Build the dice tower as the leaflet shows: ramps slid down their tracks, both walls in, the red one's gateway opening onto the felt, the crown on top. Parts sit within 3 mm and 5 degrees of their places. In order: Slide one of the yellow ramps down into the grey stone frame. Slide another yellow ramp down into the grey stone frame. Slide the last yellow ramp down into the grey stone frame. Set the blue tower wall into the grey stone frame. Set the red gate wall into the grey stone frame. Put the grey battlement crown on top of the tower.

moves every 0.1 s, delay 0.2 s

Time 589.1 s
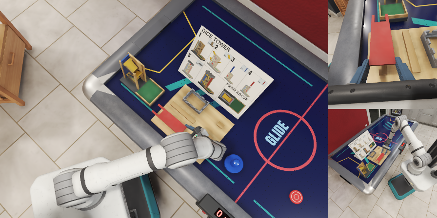C572 R521814326445566551567500574055e511698282

R484456521491500491500
R484456521492500491500
R484456520492499491500
R485457520491500491500
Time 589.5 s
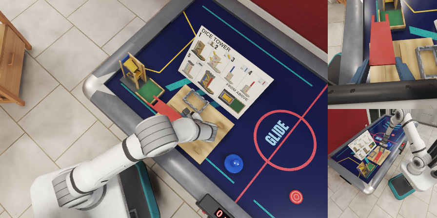C572 R514795335455579541567500574055e495676288

R485457520491500491500
R484456520492500491500
R485455521492500491500
R484456521491499491500
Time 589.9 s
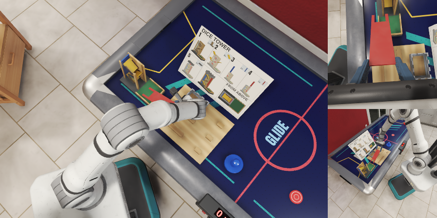C572 R508776344467590530567500574055e476659291

R484456520491499491500
R485456520491500491500
R485457521491500490500
R483461523491500490500
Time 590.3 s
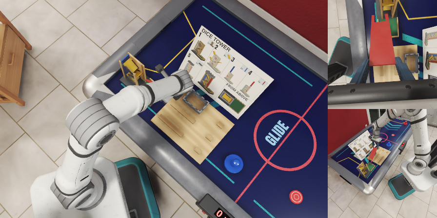C572 R501757353480596517567500574055e458649290

R481466524490500489500
R480473525489500488500
R479478527488500488500
R479483528488500487500
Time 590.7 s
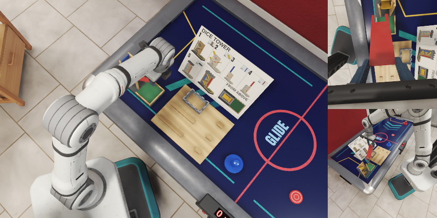C572 R493741363497600503567500574055e447646291

R479487529488499487500
R478489529488499487500
R477490529487500486500
R478491528487500486500
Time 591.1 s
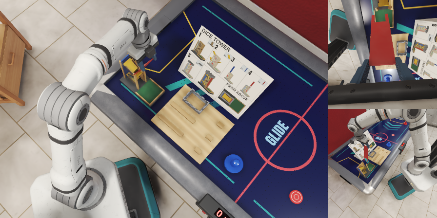C572 R484734375516598485567500574055e441648300

R479493527488500487500
R481497524490500489500
R485502519492500491500
R490507512494499494500
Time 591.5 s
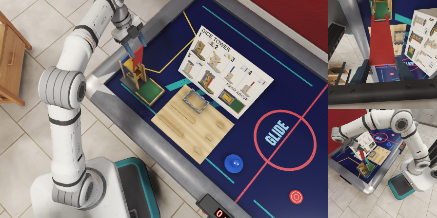C572 R475730387535588468567500574055e436657316

R495510507496499496500
R498510503
R500508500
R500504499
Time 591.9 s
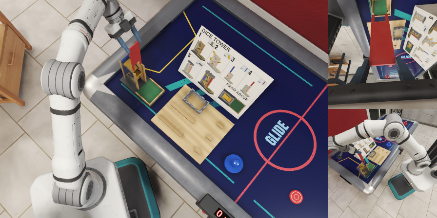C572 R471733392542582461567501574055e432664325

hold
R500500500
hold
hold
R500501500
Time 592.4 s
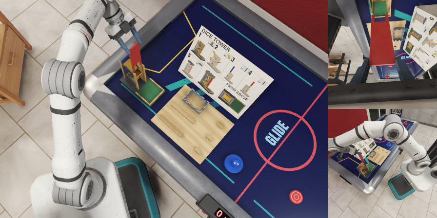C572 R471735392542582461567501574055e432665326

R500502500500501499500
R501503500
R501504500501501499500
R500504499
R500503499
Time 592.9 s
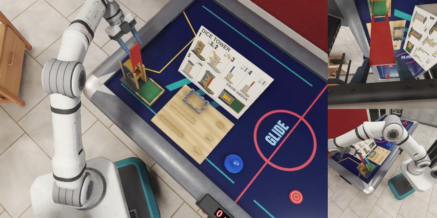C572 R471736392543581461568500574055e432665326

hold
hold
hold
hold
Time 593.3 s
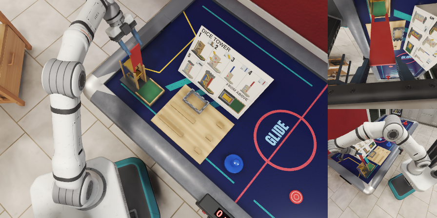C572 R471737392543582461568499573055e432665326

R499500500
R499501500
R499502499
R500504499
R500504500
R500504500
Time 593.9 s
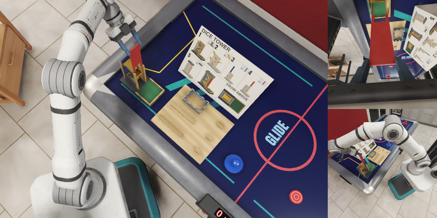C572 R471738392543582461568499573055e432665326

R500503500
hold
hold
hold
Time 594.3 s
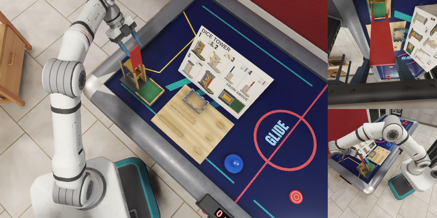C572 R471739392543582461568499573055e432666327

R500503500
R500508500
R501515500
R501521500
R501528500
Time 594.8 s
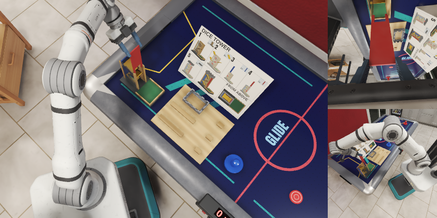C572 R471741392543582461568499573055e432666327

R500533500
R500535500
R500536499
R501535499
